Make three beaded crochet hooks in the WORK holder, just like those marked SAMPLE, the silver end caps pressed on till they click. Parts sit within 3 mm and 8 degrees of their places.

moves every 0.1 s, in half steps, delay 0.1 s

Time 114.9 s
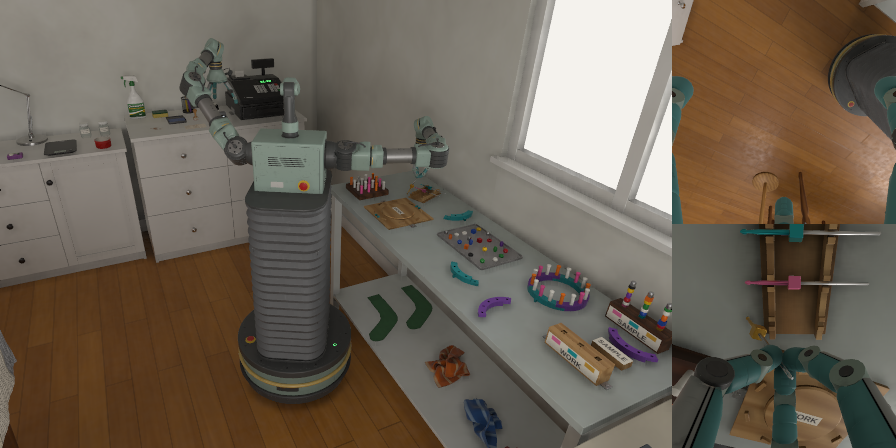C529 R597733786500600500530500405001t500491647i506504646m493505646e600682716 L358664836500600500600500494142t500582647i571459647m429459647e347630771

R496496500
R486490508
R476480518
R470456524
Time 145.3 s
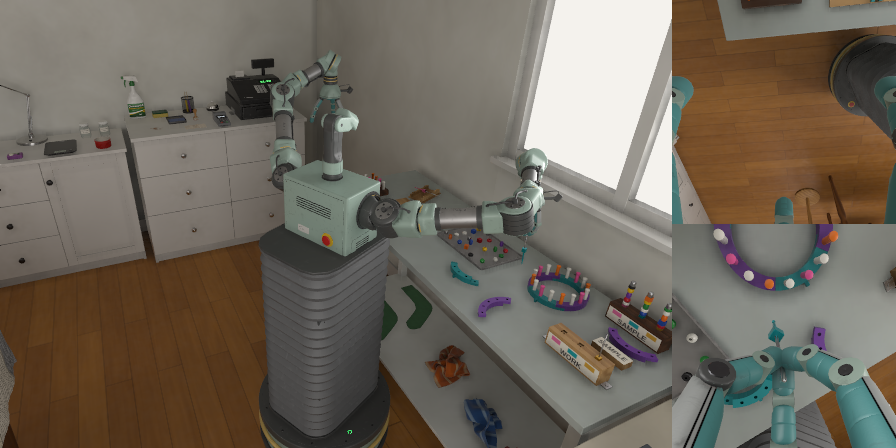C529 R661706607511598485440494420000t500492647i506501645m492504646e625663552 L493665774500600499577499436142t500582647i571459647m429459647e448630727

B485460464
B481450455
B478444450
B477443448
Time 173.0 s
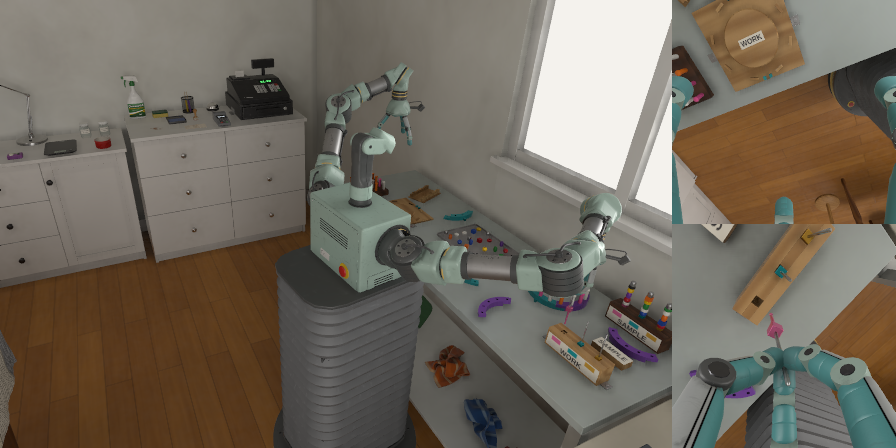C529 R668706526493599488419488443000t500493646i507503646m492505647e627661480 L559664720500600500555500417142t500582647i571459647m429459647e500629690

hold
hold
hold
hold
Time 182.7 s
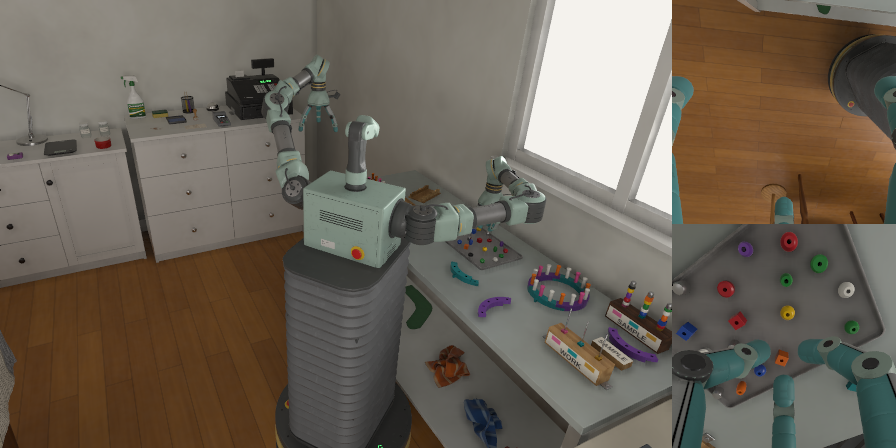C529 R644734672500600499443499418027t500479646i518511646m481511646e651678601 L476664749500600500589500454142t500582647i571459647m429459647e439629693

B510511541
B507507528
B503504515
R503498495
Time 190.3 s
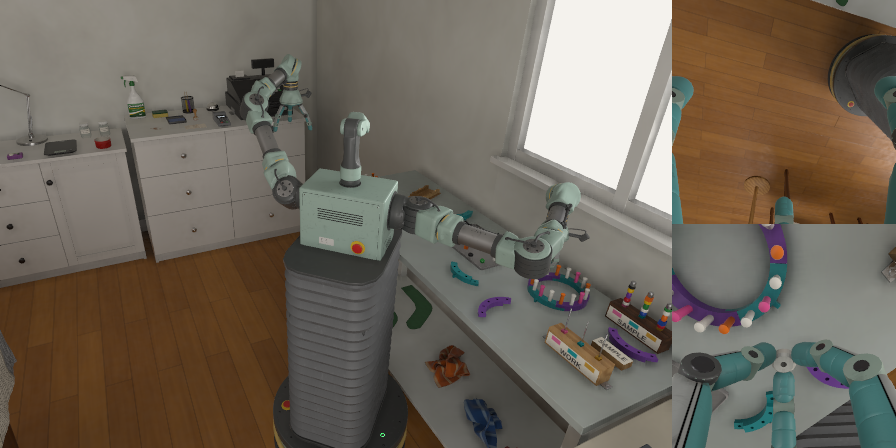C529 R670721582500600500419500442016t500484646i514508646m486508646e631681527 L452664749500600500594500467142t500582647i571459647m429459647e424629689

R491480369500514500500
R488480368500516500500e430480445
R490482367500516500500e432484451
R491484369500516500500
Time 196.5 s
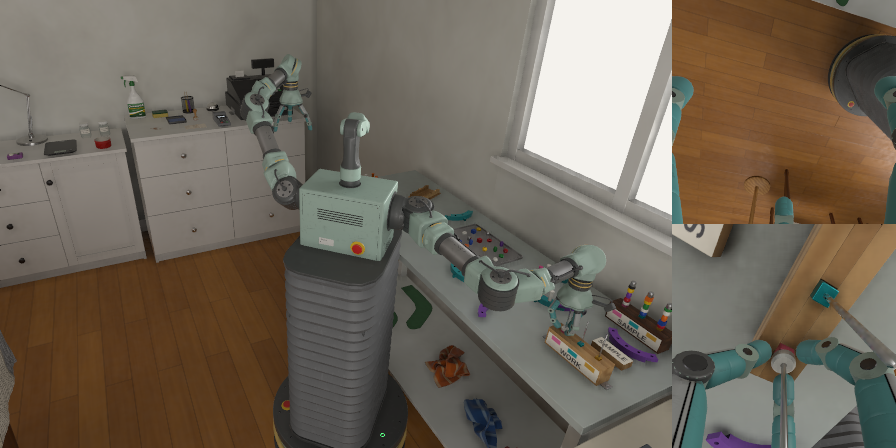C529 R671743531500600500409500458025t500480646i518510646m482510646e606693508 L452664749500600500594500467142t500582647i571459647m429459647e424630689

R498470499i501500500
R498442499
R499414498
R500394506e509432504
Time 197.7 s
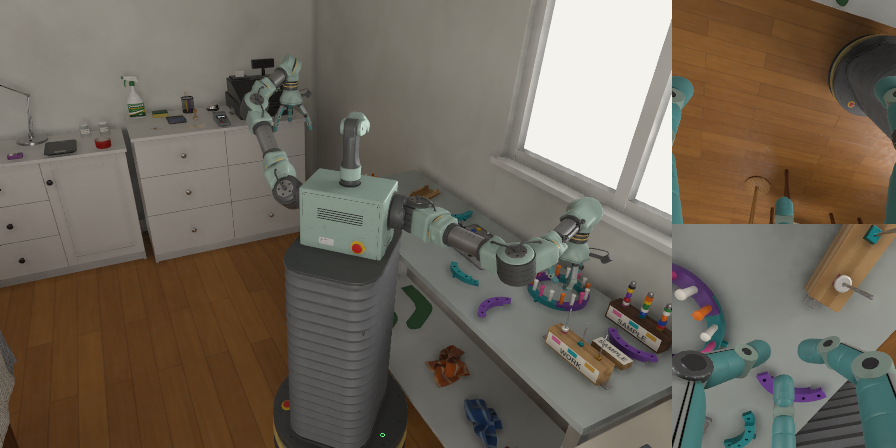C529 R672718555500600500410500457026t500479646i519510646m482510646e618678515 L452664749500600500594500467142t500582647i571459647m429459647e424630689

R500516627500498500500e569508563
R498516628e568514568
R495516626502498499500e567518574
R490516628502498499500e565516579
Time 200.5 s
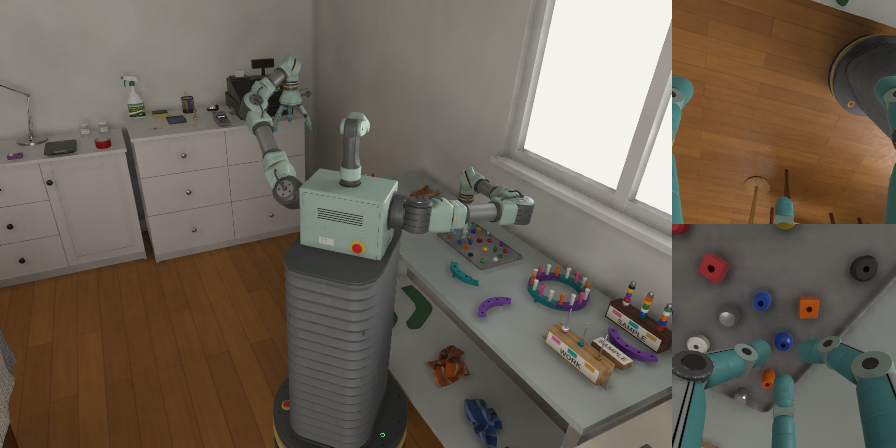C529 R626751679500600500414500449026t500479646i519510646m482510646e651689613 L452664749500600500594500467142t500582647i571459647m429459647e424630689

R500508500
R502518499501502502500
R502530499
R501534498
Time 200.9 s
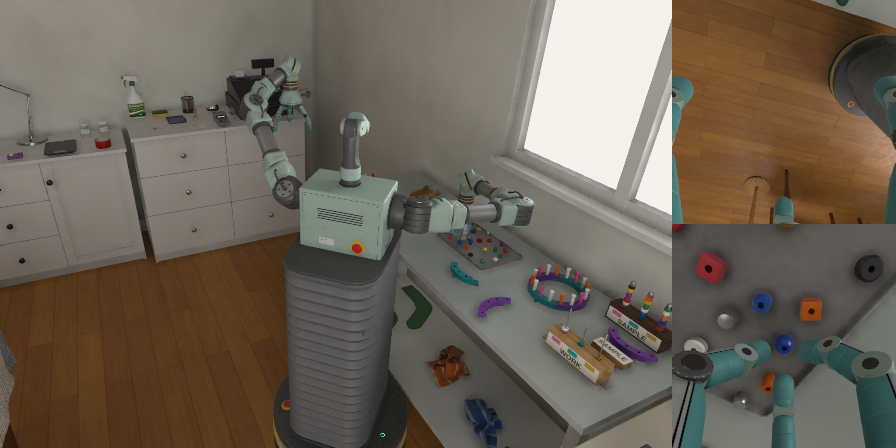C529 R626753679500600500413500450026t500479646i519510646m482510646e651690613 L452664749500600500594500467142t500582647i571459647m429459647e424630689

R499530498
R499522498
hold
R499504498
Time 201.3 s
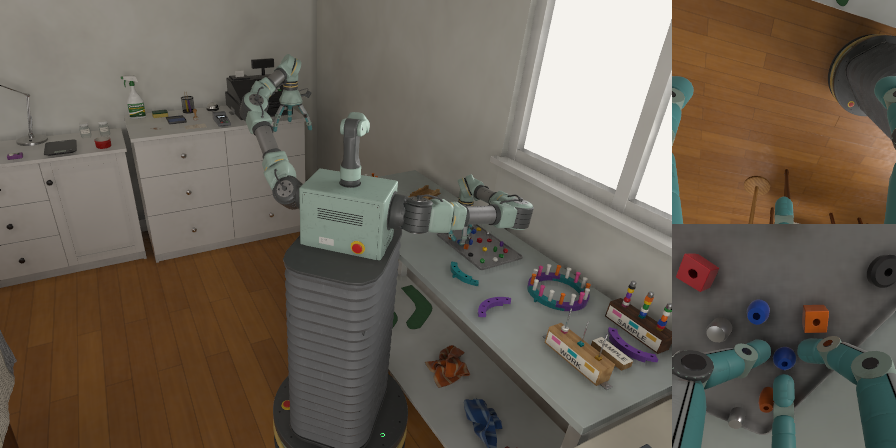C529 R627758679500600500413499450026t500479646i519510646m482510646e651693613 L452664749500600500594500467142t500582647i571459647m429459647e424630689

hold
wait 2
Rt500504500i496498500m504498500
hold
Rt500504500i496498500
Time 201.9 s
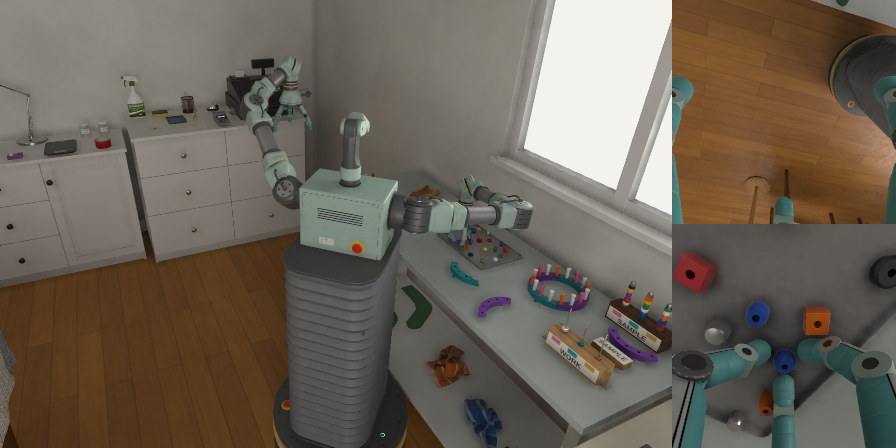C529 R627759679500600500413500450025t500480646i518510646m482510646e651693613 L452664749500600500594500467142t500582647i571459647m429459647e424630689

Rt500504500i496498500m504498500
Rt500504500i496498500m504498500
Rt500504500i496498500m504498500
Rt500501499i497498498m503498498
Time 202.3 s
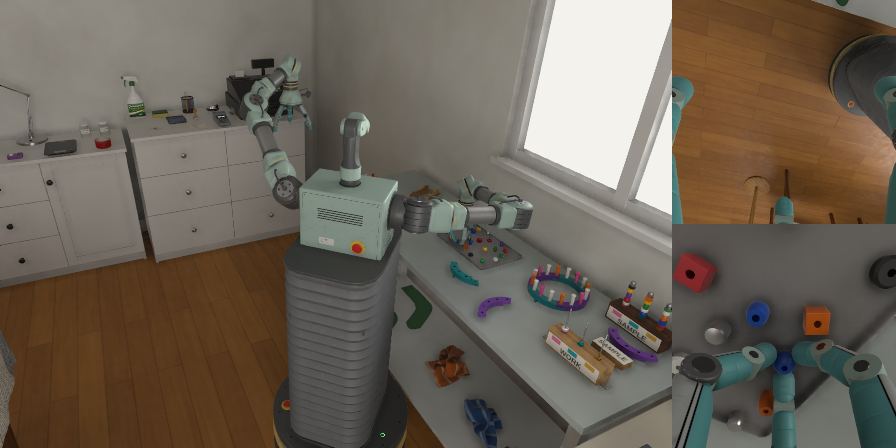C529 R627759679500600500413500450015t500485647i514508647m486508647e651693613 L452664749500600500594500467142t500582647i571459647m429459647e424630689

Rt500502498i496498497m504498497
R499488498
R499472498
R504444493
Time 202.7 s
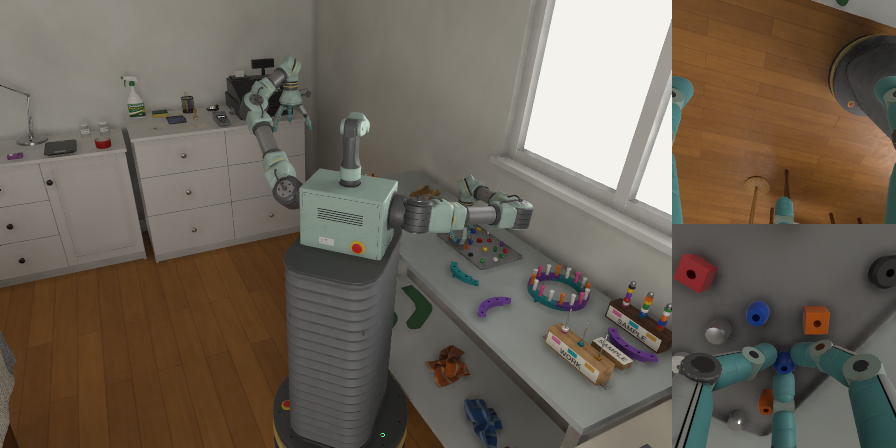C529 R627758679500600500413500450015t500485646i513507646m486508646e651693613 L452664749500600500594500467142t500582647i571459647m429459647e424630689

R511420482
R526410461
R544416435500502500500
R561430416
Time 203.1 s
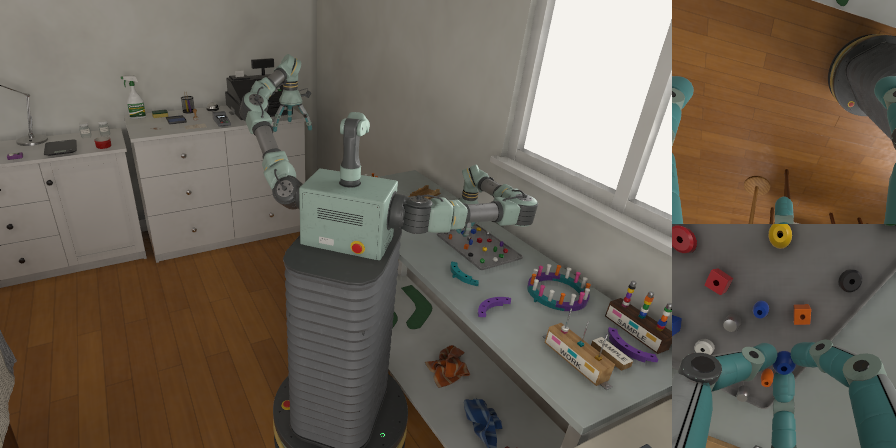C529 R629745675500600500413500450015t500485646i513507646m486508646e652687609 L452664749500600500594500467142t500582647i571459647m429459647e424630689

R569446403
R574460397500502500500
R574470395
R575474395
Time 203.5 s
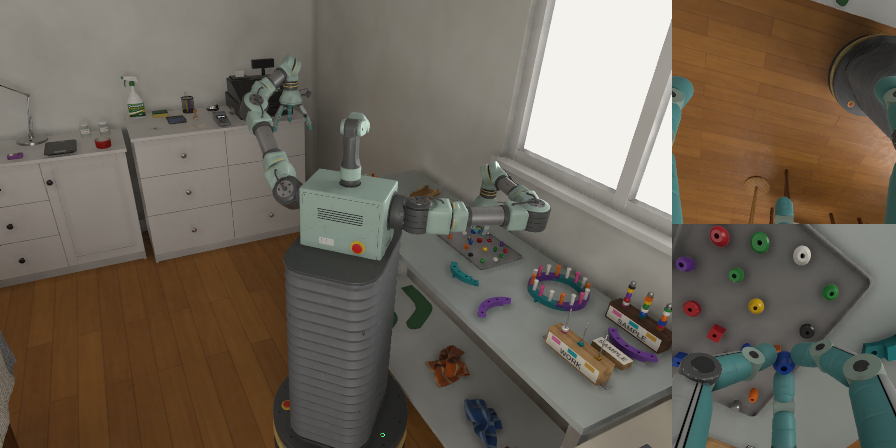C529 R642736658500600501413500451015t500485646i513507646m486508646e655682591 L452664749500600500594500467142t500582647i571459647m429459647e424630689

R575478395498502501500
R574478395
R571478394
R566478391499502498500
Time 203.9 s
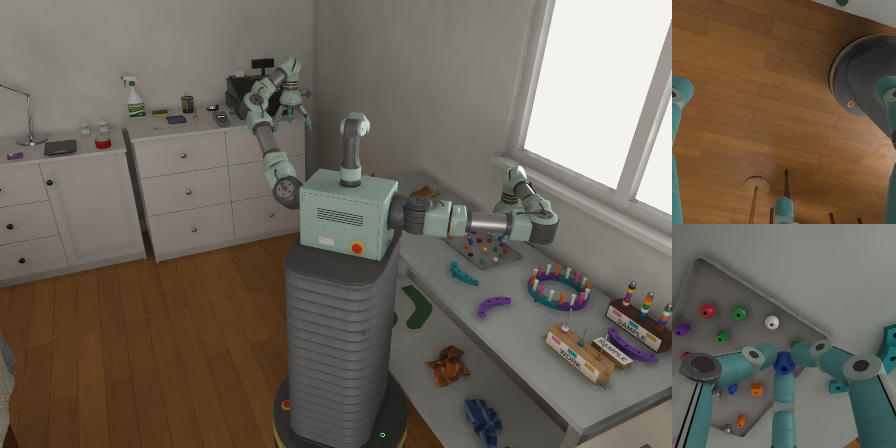C529 R655732640499600500412499452015t500485646i513507646m486508646e653682572 L452664749500600500594500467142t500582647i571459647m429459647e424630689

R562478386
R558476383
R553478380500502500500e470506417
R546478380e467506422
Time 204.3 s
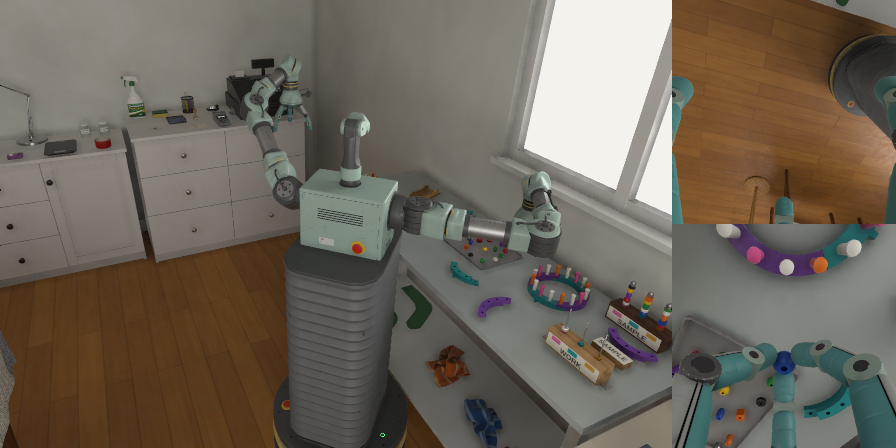C529 R668728617500600501412500453015t500485646i513507646m486508646e647682551 L452664749500600500594500467142t500582647i571459647m429459647e424630689

R541478377e462504426
R534478375498502501500e460500426
R528478373
R523478372
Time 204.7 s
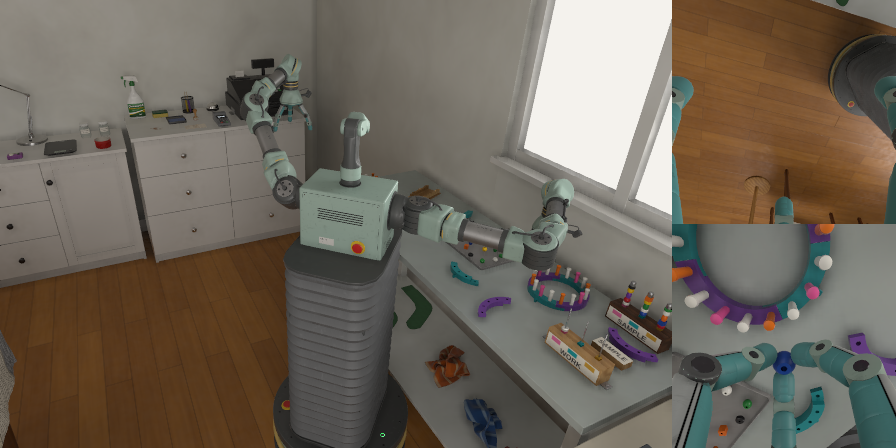C529 R675725596499600501411499454015t500485646i513507646m486508646e639683537 L452664749500600500594500467142t500582647i571459647m429459647e424630689

R519478372499502498500
R514476371499502498500i497499499m503497499
R508476371e448480442
R504478372e447480447
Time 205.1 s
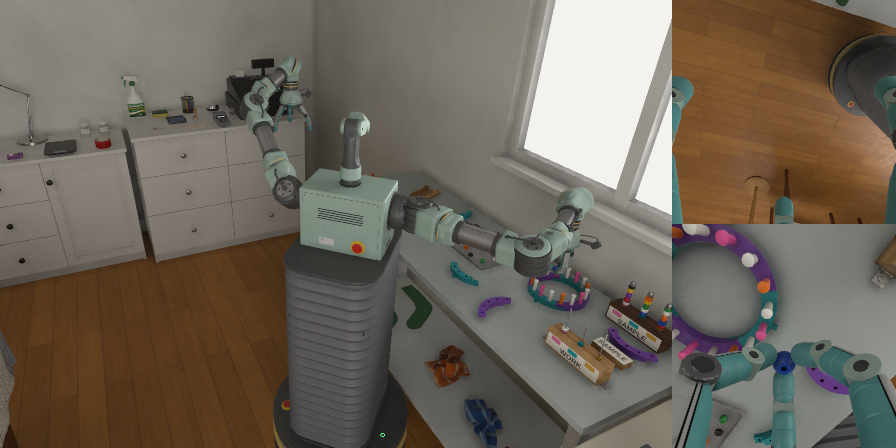C529 R678722576500600501411500455015t500485646i513508646m486507646e632680528 L452664749500600500594500467142t500582647i571459647m429459647e424630689

R502480370500502500500e446478451
R500480371e445476454
R497478370e446472459
R497478370498502499500e453474466
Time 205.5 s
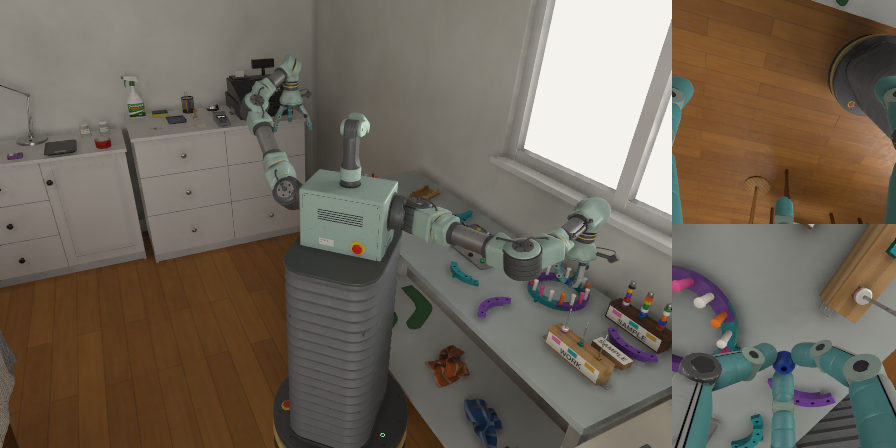C529 R678719553499600501410500456015t500485646i513508646m486507646e621677518 L452664749500600500594500467142t500582647i571459647m429459647e424630689

R497482368e456474471
R498488371e464480477
R498494378500502500500e470484482
R497504399i497498499m504499498
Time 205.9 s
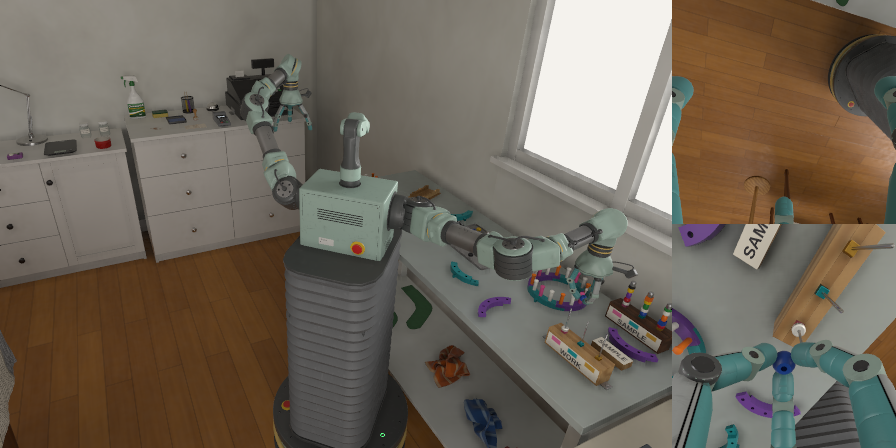C529 R678716530500600500410500456015t500485646i513508646m486507647e613672512 L452664749500600500594500467142t500582647i571459647m429459647e424630689

R498512428
R498514459
R499508482
hold
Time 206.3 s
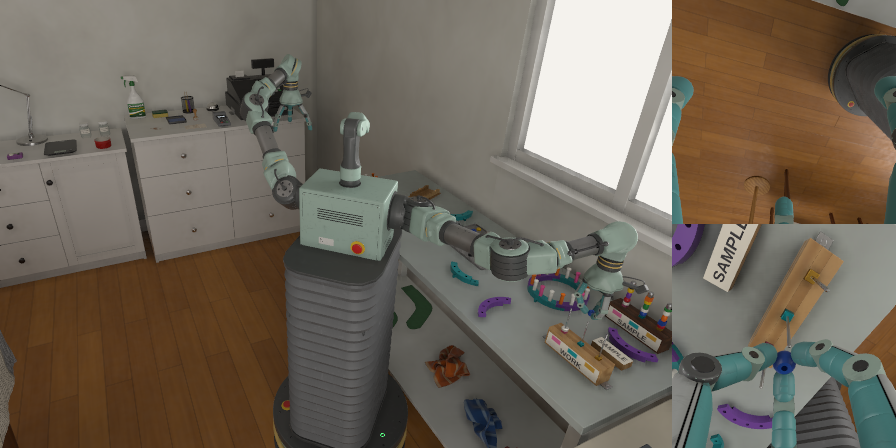C529 R678718518500600500410500457015t500485646i514507646m486508646e610672511 L452664749500600500594500467142t500582647i571459647m429459647e424630690

hold
hold
R497504497
R496512495
R494516495
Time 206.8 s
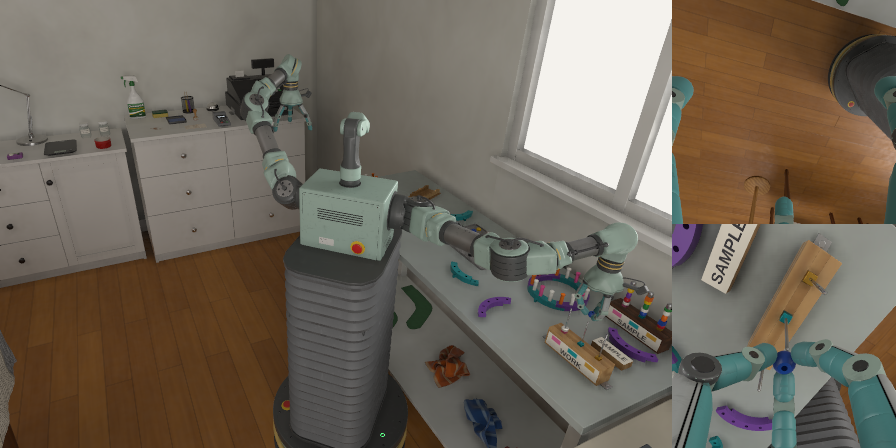C529 R679719518500600500410500457015t500485646i514507646m486508646e610672510 L452664749500600500594500467142t500582647i571459647m429459647e424630690

R493516498
R494514500
R494514502
R496508501499500498500
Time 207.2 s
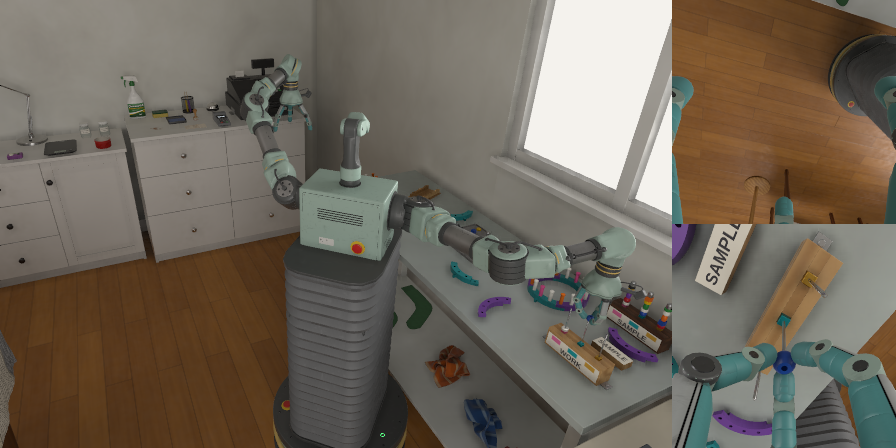C529 R678722517500600500410500457015t500485646i514507646m486508646e609674510 L452664749500600500594500467142t500582647i571459647m429459647e424630689

hold
hold
R498498499
hold
R498500499
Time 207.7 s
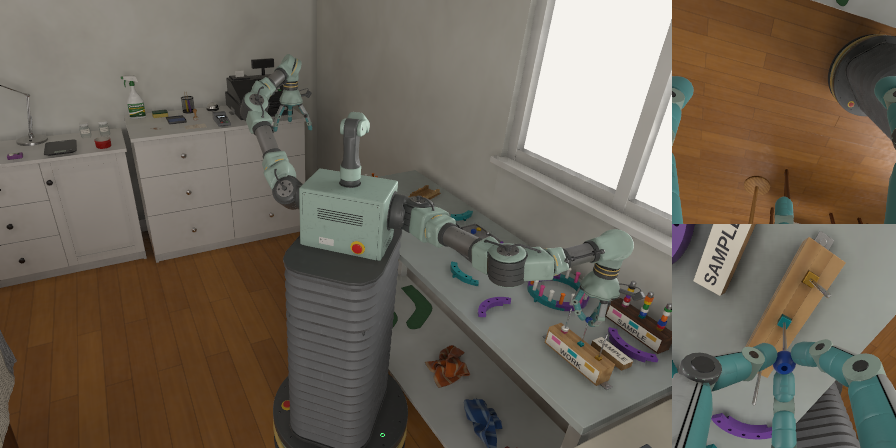C529 R678723518500600500410500457015t500485646i514507646m486508646e609675509 L452664749500600500594500467142t500582647i571459647m429459647e424630690

R498510499
R498526499
R498548499e501540498
R499564498m503497498e499550496
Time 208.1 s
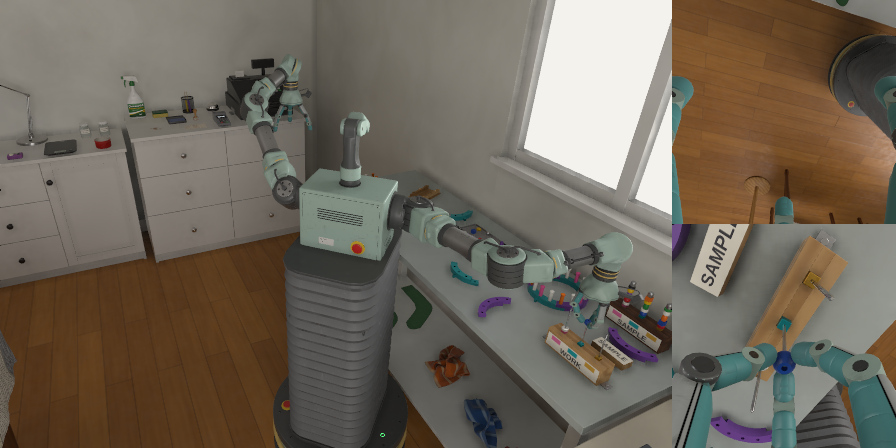C529 R678727518500600500410500457015t500485646i514507646m486508646e609677509 L452664749500600500594500467142t500582647i571459647m429459647e424630690

R499570498e498554499
R499566498e500544500
R498550499e502538501
R498534499
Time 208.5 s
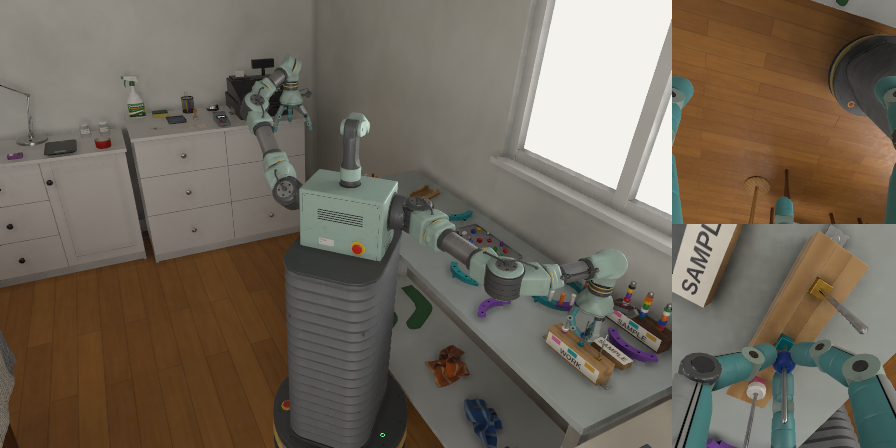C529 R678740517500600500410500457015t500485646i513507646m486507646e608687509 L452664749500600500594500467142t500582647i571459647m429459647e425630689

R498516499
hold
R498500499
hold
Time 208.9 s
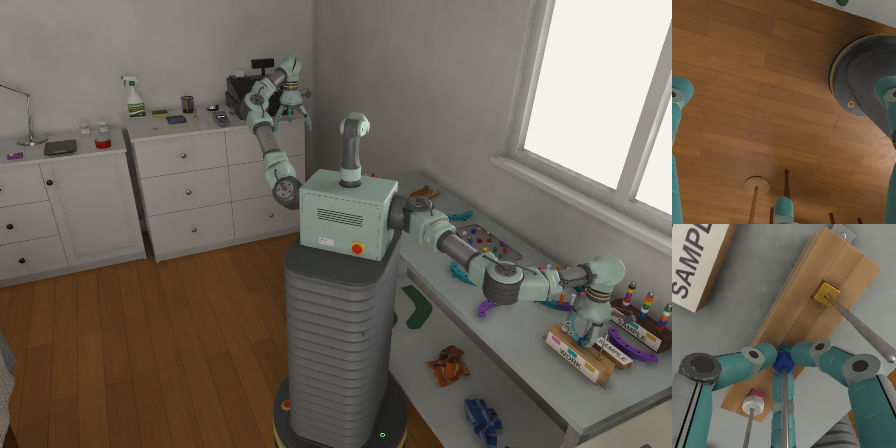C529 R678742517500600500410500457015t500485646i513507646m486507646e608689509 L452664749500600500594500467142t500582647i571459647m429459647e424630689

hold
Rt500502500m503499499
Rt500501500i499500500m501500500
Rt500499500i501500500m499500500
Rt500498500i502501500m498501500
Rt500496500i503502500m497502500
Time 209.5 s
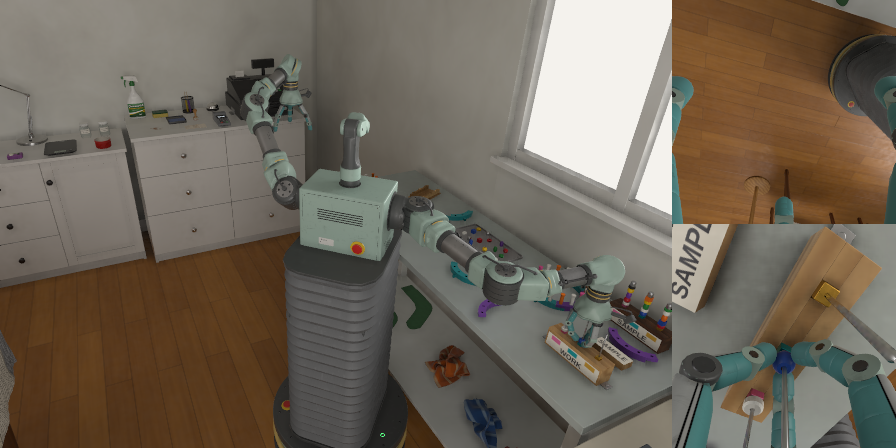C529 R678742517500600500410500457017t500484646i514508647m485508646e608689509 L452664749500600500594500467142t500582647i571459647m429459647e424630689

Ri503502500m497502500
Rt500497500i503502500
hold
R498494499m499501500
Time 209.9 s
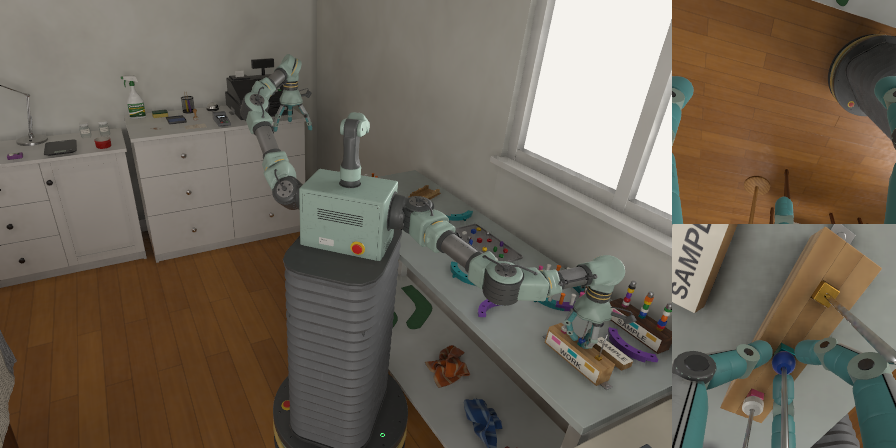C529 R678743517500600500410500457025t500480646i518510647m482510646e608689509 L452664749500600500594500467142t500582647i571459647m429459647e424630689

R498478499t500499500i501501500
R498458499
R498426499
R498402501
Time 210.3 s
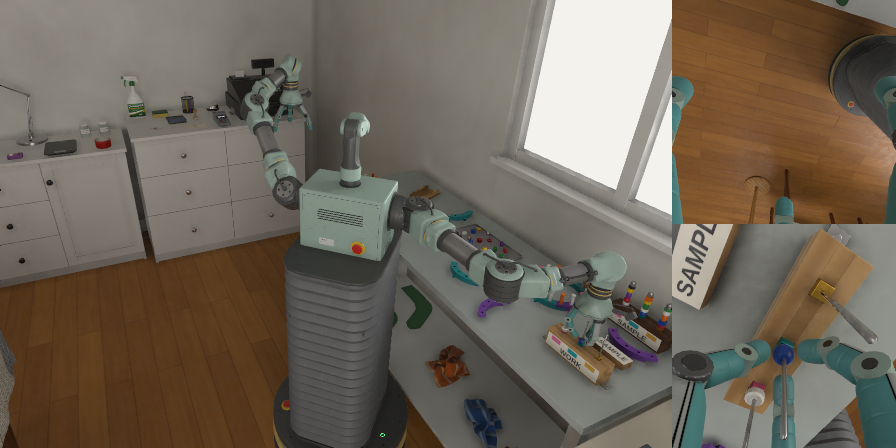C529 R678738517500600500410500457026t500479646i518510647m482510646e608687509 L452664749500600500594500467142t500582647i571459647m429459647e424630689

R500390515e509428508
R504394534e519434515
R510424570e531458522
R515456602e537482527
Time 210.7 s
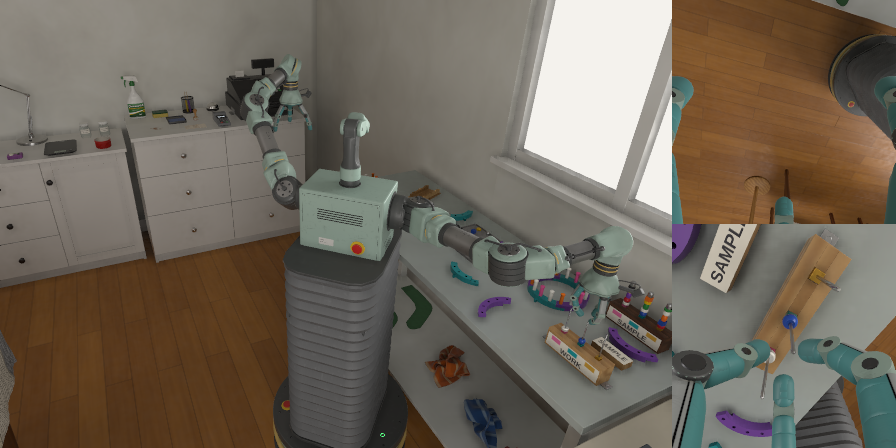C529 R678720521501600500410500457027t500479646i519511647m482510646e609675510 L452664749500600500594500467142t500582647i571459647m429459647e424630689

R519486622500502500500e547502532
R519500628e555512538
R519508628e560522543
R518512626
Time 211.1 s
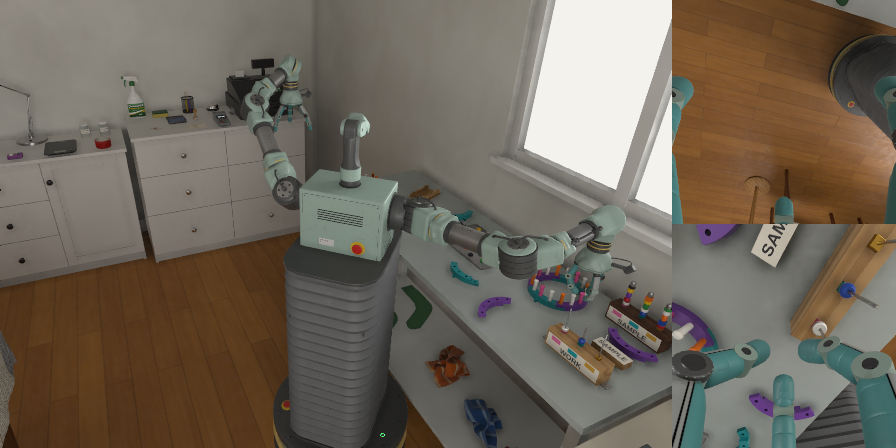C529 R682718542500600499409500458027t500479646i519511647m482510646e617673515 L452664749500600500594500467142t500582647i571459647m429459647e425630689

R518514626
R518516626
R517514628e566520568
R513514630
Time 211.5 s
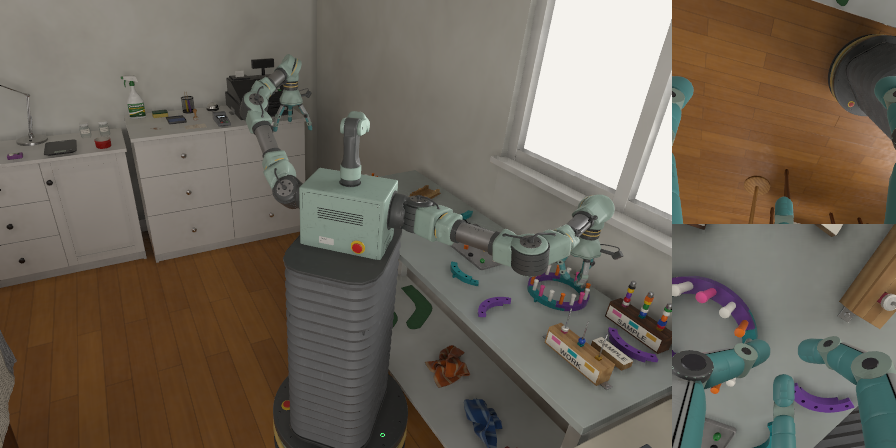C529 R686721565500600499409500458027t500479646i519511647m482510646e628677524 L452664749500600500594500467142t500582647i571459647m429459647e424629690

R510514628502502499500
R506514627
R502514627
R496514628
